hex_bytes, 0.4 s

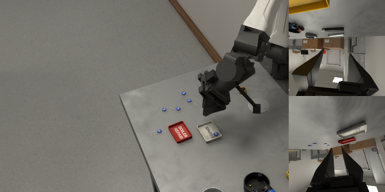R 53 909 899, -76 65 4, -5 0 -100, 27. L 285 822 425, -84 55 -6, -2 -14 -99, 75. Camera 960, -10 67 73, 99 14 0

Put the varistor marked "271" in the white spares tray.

7374D3956B8284AB0BA4F800800800800800800000
